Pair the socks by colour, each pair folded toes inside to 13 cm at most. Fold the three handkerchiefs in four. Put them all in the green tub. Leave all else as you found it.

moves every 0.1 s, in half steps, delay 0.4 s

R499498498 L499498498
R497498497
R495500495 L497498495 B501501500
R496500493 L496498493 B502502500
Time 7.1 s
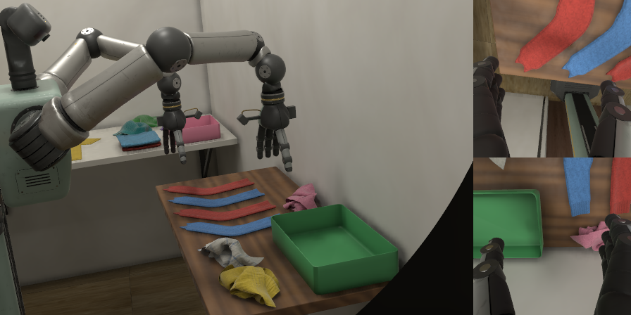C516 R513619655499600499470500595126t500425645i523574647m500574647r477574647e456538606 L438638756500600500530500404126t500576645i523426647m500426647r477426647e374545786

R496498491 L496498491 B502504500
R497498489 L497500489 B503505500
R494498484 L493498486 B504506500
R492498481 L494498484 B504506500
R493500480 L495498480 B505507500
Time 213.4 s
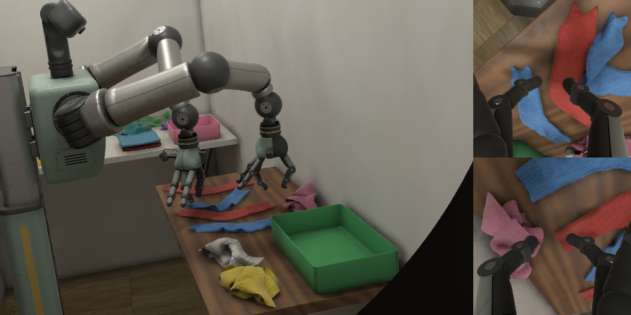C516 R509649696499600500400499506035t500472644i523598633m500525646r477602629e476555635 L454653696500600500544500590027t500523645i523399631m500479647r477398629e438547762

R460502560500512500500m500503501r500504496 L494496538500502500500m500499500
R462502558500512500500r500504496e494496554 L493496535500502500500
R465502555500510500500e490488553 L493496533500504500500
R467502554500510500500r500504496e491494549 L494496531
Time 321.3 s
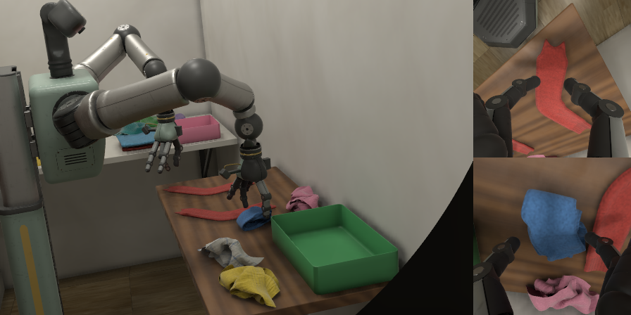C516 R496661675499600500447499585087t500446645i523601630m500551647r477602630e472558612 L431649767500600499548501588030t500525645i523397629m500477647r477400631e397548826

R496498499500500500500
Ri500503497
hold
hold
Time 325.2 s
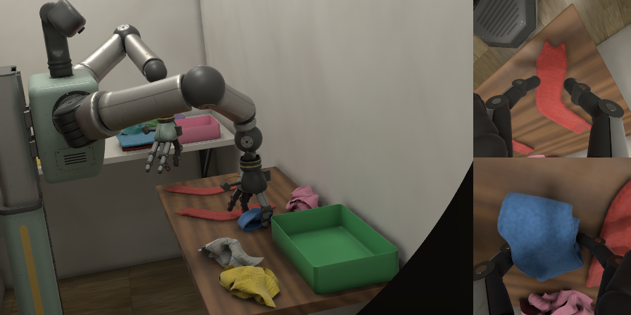C516 R496667675500600500447500585054t500460644i523598633m500531645r477598633e473561614 L431649767500600499548501588030t500525645i523397629m500477647r477400631e397548826

Rt500498501i500505496m500509502r500505496
Rt500496501i500510493m500509502r500510492
Rt500496501m500509501r500510492
Rt500495501i500505496m500509501
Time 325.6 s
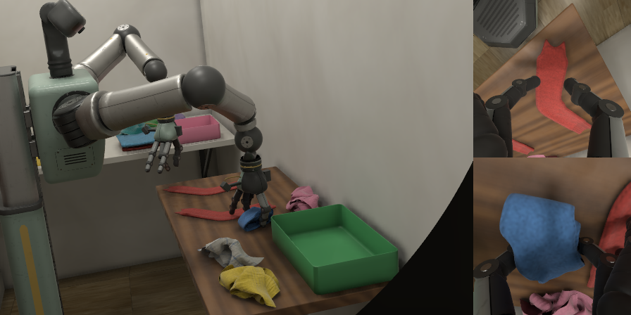C516 R496667675500600500447500585041t500467644i523592637m500526645r477591639e473561614 L431649767500600499548501588030t500525645i523397629m500477647r477400631e397548826

Ri500502498m500509501
Rt500495501m500507501
Rt500498501m500502501
R499504498t500503500m500496500
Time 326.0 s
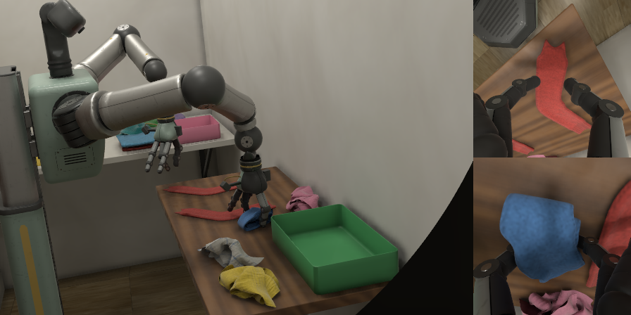C516 R496667676500600500447500585049t500466645i523601630m500532646r477602630e473561614 L431649767500600499548501588030t500525645i523397629m500477647r477400631e397548826

Rt500508499i500496504m500488498r500497503
Rt500513497i500494505m500480496r500494505
R496502499t500514497i500494505m500481496r500494505
R496502501t500512498i500494505r500494505
Rt500505500i500494505m500499501r500494505
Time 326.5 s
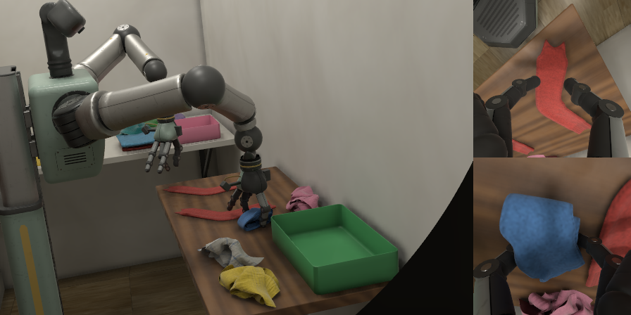C516 R496667676500600500447500585051t500466645i523602629m500534646r477602629e473561614 L431649767500600499548501588030t500525645i523397629m500477647r477400631e397548826

R498502499t500498502i500493505m500509504r500494505
Rt500498502i500500499m500508503r500500499
R498504499i500505496m500505502r500505496
Ri500505496r500505496
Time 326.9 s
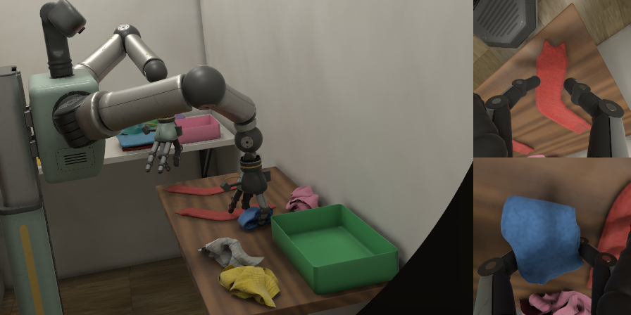C516 R496668675500600500447500585019t500478642i523596635m500515643r477596635e473562614 L431649767500600499548501588030t500525645i523397629m500477647r477400631e397548826

R498504499t500497501i500504497m500503501r500505496
Rt500495501i500505496m500505501r500504497
Rt500493501i500506495m500506501r500510491
Ri500505495m500507501r500509492
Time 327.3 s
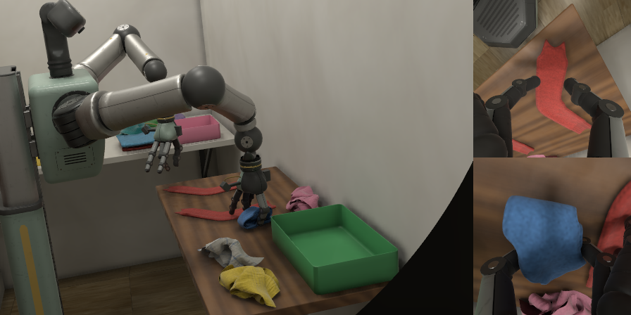C516 R496667675500600500447500585025t500478643i523595636m500521645r477593637e473562614 L430649767500600499548501588030t500525645i523397629m500477647r477400631e397548826

Rt500493502i500503497r500507494
R499502498t500497502m500503502
Rt500500501i500501500m500497500r500503497
R499504498t500505499i500498502m500489498r500499501
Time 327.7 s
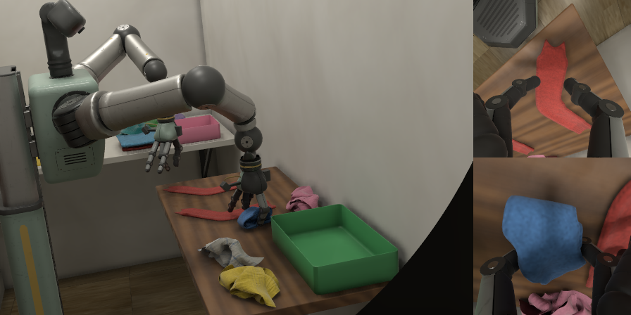C516 R496667676500600500447500585029t500476643i523600631m500522645r477597634e473562614 L431649767500600499548501588030t500525645i523397629m500477647r477400631e397548826

Rt500509497i500494505m500484495r500494505
Rt500509498i500494505m500487496r500494505
Rt500510498i500494505m500489497r500494505
Ri500494505r500494505
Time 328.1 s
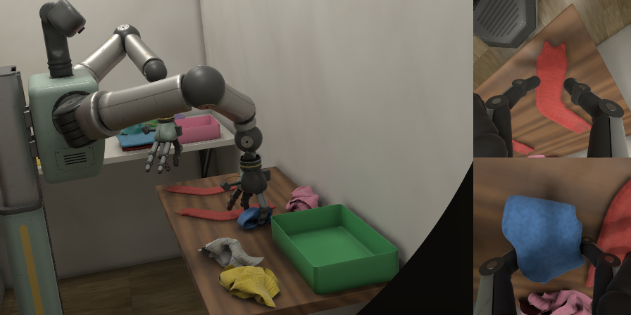C516 R496667676500600500447499585031t500475644i523603629m500523646r477601630e473562614 L431649767500600499548501588030t500525645i523397629m500477647r477400631e397548826

Rt500508498i500493505m500492498r500493505
R496504499t500506499i500493504m500495499
Rt500504500i500493504m500499500r500496502
Ri500493504m500499500r500497502
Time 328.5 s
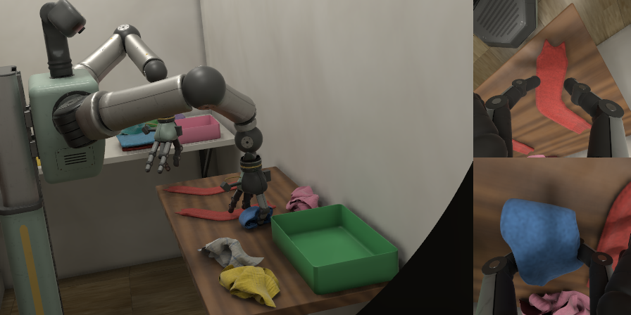C516 R496668675500600500447500585009t500482642i523596635m500509642r477595635e473562614 L431649767500600499548501588030t500525645i523397629m500477647r477400631e397548826

Rt500507498i500493504m500492497r500497502
Rt500509497i500493503m500489496r500496502
R496502501t500510497i500495502m500489496r500498501
Ri500496502r500498501
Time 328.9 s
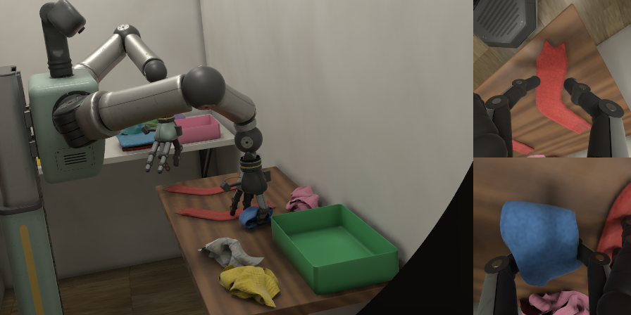C516 R496667675500600500447500585008t500484643i523587640m500510643r477588640e473562614 L431649767500600499548501588030t500525645i523397629m500477647r477400631e397548826

R498504499r500497501
R498504499t500510497m500489496
Rr500497501
Rr500496502
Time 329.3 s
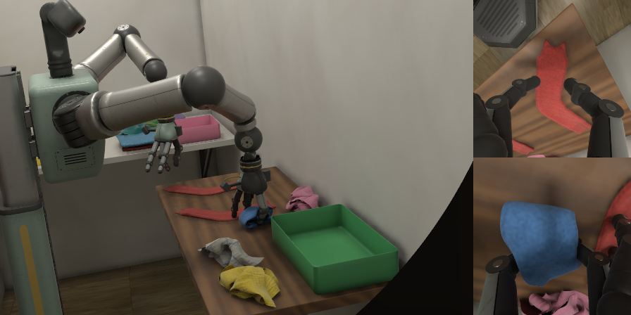C516 R496667675500600500447500585007t500485643i523579645m500509643r477583643e473562614 L431649767500600499548501588030t500525645i523397629m500477647r477400631e397548826

Rt500510497m500488495r500496502
R498502501
hold
Rt500511496
R498504499
hold
Rm500487495
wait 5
R498490499
R498476499500502500500
R498460499t500511496
R499450498500502500500
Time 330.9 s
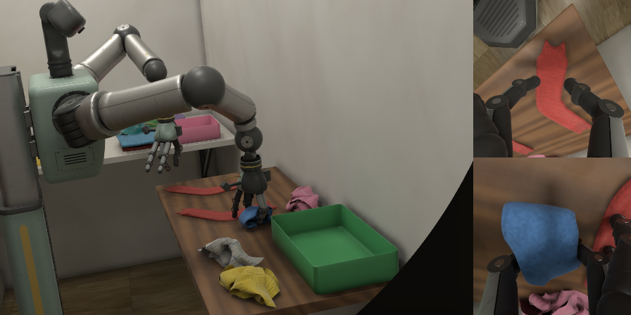C516 R496667675500600500447500585006t500485644i523578645m500509644r477578645e473562614 L431649767500600499548501588030t500525645i523397629m500477647r477400631e397548826

R501444496500504500500
R503444495500504500500m500486494
R506444491500504500500t500511496
R509448488500504500500
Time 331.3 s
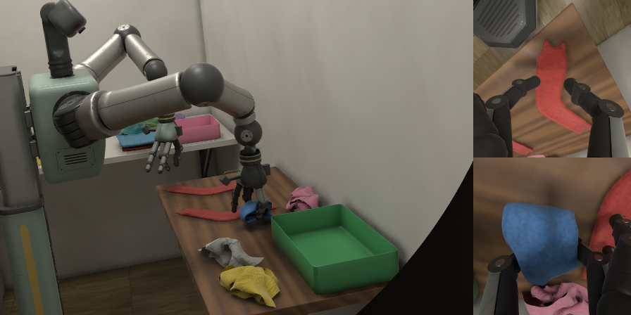C516 R496660675500600500448500585006t500485644i523578645m500509644r477578645e472558612 L431649767500600499548501588030t500525645i523397629m500477647r477400631e397548826

R516452479500506500500e487476493
R519456474500506500500
R520464472500506500500
R518474478
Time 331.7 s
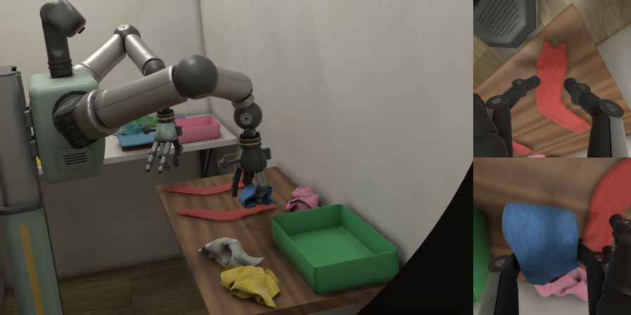C516 R497649673500600500450500587006t500485644i523578645m500509644r477578645e469553609 L431649767500600499548501588030t500525645i523397629m500477647r477400631e397548826

R510486486t500512495
hold
R498498499498502499500
hold
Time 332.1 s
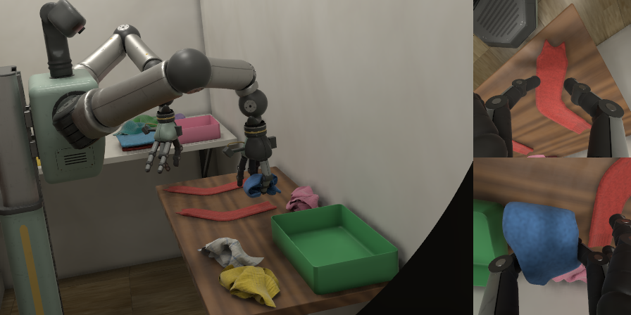C516 R502641668500600501454499589006t500485644i523578645m500509644r477578645e466550606 L431649767500600499548501588030t500525645i523397629m500477647r477400631e397548826

R498498501500500500500
hold
hold
hold
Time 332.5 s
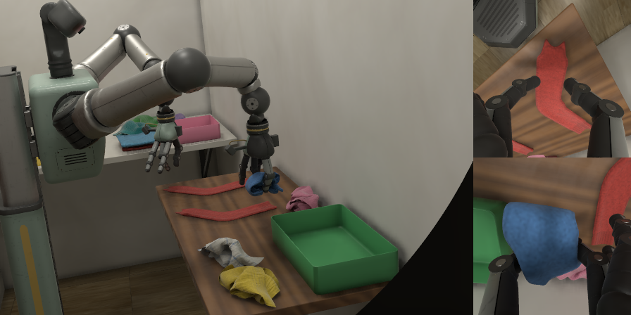C516 R502641667500600500454500589006t500486644i523578645m500509644r477578645e466550606 L431649767500600499548501588030t500525645i523397629m500477647r477400631e397548826

R504498491500502500500
R511496482
R516496477500502500500
R519496474500504500500
R521496468
R524496465500504500500
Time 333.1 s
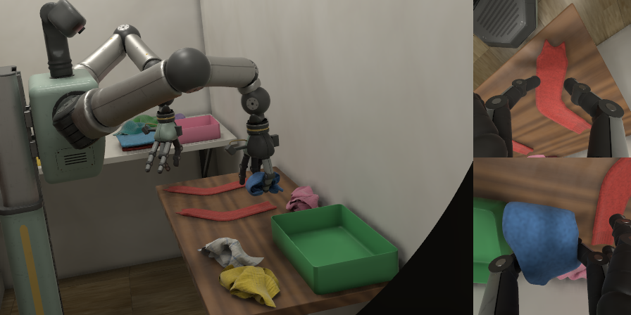C516 R503640666499600500455500589006t500486644i523578645m500509644r477578645e466550605 L431649767500600499548501588030t500525645i523397629m500477647r477400631e397548826

R525496461501504498500
R527496460501504498500
R528496458498506499500e495498495
R531496454498506499500e497496497
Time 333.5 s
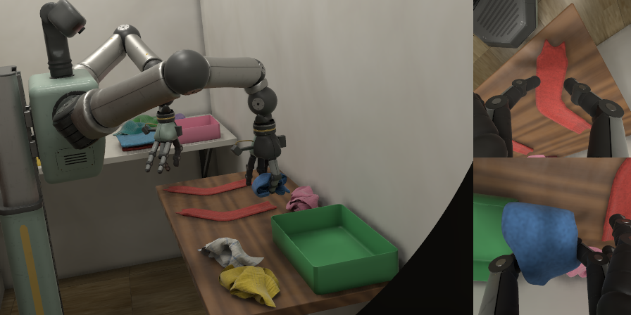C516 R508640660499600500457499590006t500486644i523578645m500509644r477578645e465551603 L431649767500600499548501588030t500525645i523397629m500477647r477400631e397548826

R532496450500506500500
R533498446500506500500
R532498442499506498500
R532498440499506498500
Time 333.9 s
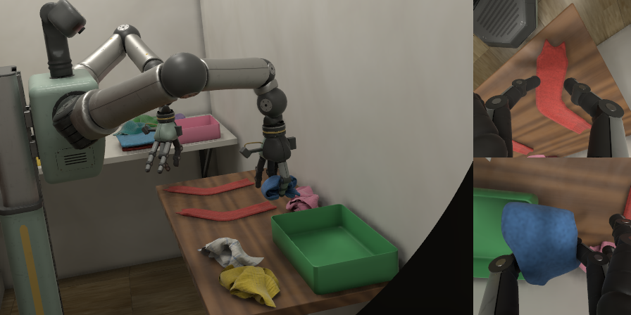C516 R514640651499600500460500592006t500486644i523578645m500509644r477578645e464551600 L431649767500600499548501588030t500525645i523397629m500477647r477400631e397548826

R533498436498506499500
R534498432500506500500
R538500427500506500500e503504505
R537502421498508499500e508504510
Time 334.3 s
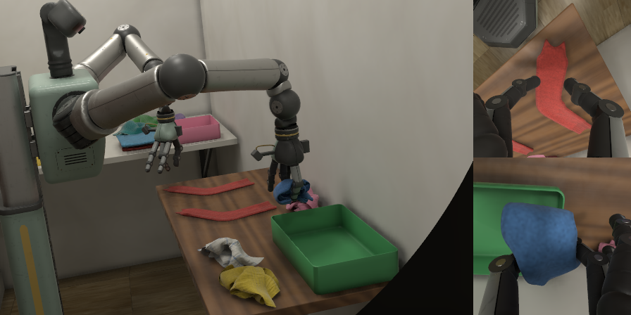C516 R522639640500600500464500593006t500486644i523578645m500509644r477578645e463553598 L431649767500600499548501588030t500525645i523397629m500477647r477400631e397548826

R539502421499508498500e513508514
R538504419499506498500e515514514
R535506422499506498500e518516519
R531506428498508499500e522516528
